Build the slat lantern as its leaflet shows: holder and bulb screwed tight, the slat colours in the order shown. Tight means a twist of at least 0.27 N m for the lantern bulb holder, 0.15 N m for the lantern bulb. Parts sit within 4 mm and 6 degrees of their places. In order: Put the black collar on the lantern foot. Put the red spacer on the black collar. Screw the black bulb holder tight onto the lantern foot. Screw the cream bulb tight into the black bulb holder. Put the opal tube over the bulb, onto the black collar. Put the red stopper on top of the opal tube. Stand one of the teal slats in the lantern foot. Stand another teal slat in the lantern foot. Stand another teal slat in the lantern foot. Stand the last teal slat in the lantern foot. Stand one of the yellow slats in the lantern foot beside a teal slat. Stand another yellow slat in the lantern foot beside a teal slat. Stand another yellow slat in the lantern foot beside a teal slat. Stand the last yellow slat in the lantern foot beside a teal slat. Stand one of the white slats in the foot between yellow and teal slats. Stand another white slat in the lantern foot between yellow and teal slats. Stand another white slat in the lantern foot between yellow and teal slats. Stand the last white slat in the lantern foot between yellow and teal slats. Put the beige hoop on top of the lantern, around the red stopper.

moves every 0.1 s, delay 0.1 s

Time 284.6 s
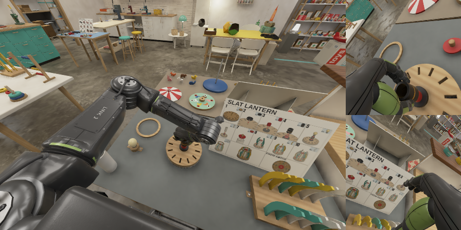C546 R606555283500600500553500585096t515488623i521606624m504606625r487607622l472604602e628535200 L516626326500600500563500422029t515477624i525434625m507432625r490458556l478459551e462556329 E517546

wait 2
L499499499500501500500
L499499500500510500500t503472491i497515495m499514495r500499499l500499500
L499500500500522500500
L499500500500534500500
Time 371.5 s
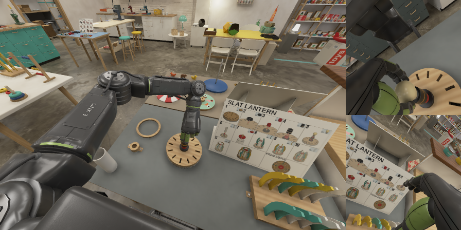C546 R606556283500600500553500585096t515488623i521606624m504606625r487607622l472604602e629535200 L516616325500600499525500597036t516481624i524430625m506430626r490457556l478458551e455552330 E517546

L499498500501523500500
L499499500501524501500
L500498500501523501500t496479495m500512496e517495497
L499498500501517501500
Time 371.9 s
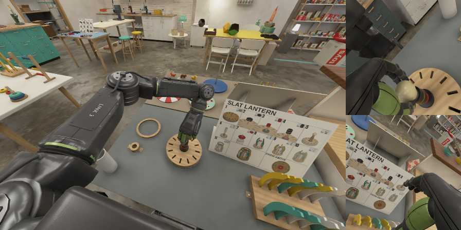C546 R606556283500600500553500585096t515488623i521606624m504606625r487607622l472604602e629536200 L515617325500600499556500583036t517480624i524430625m506430625r490457556l478458551e461552329 E517546

L499498500501511500500
L499499499500498500500
Lt493479495
hold
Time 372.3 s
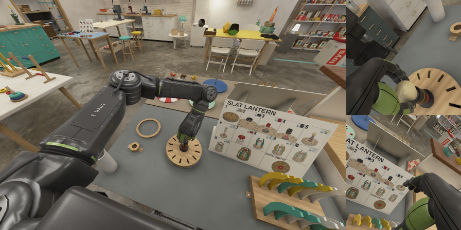C546 R606556283500600500553500585096t515488623i521606624m504606625r487607622l472604602e629536200 L515617325500600499562501579036t516481624i524430625m506430625r490457556l478458551e463551328 E517546

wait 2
Lt497485497i499508498m500508497
L499499499500500500500t499496499i500502499m500502499
Lt500501500i500499500m500499500
Lt500503500i500497500m500497500
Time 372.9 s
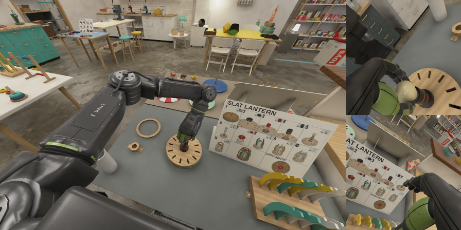C546 R606556283500600500553500585096t515488623i521606624m504606625r487607622l472604602e629536200 L515617325501600499561501579037t516482624i524429625m506429625r490457556l478458551e463551328 E517546

L499499499501500500500t499505500i500494500m500494500
Lt499511500i499487500m500486500r500500503l500500503
Lt499507500i499489500m500489500r500502506l501502505
Lt500503500i500494500m500494500r500504505l500501503
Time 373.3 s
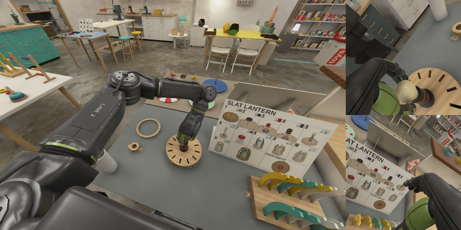C546 R606556283500600500553500585096t515488623i521606624m504606625r487607622l472604602e629536200 L515617325501600499561500579049t515487624i524422625m506422626r490457556l478458552e463551329 E517546

L498498500r500502505l501502505
L498493500r500499503
L498486500r500499503
L496478500500498500500r500500502l500500502e498487500
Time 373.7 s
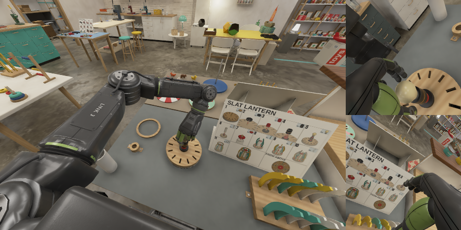C546 R606556283500600500553500585096t515488623i521606624m504606625r487607622l472604602e629535200 L515616325501600500561500579059t515490624i524416625m506416626r490459563l479460558e463551329 E517546

L492472501499493500500t500506500i500495500m500494500e490483500
L481471503499482500500t500508500i500492500m500492500r500501501
L468474504500472500500
L456480501500464500500e435491498
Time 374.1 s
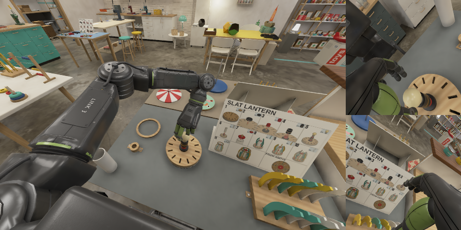C546 R606556283500600500553500585096t515488623i521606624m504606625r487607622l472604602e628535200 L511605327500600499550501586068t515494624i524412625m506412626r490460565l479461559e456544329 E517546

L448485496500459499500e422491490
L444490491499459499500e418496481
L444494488499460500500e419500471
L444497486499463500500e423505462
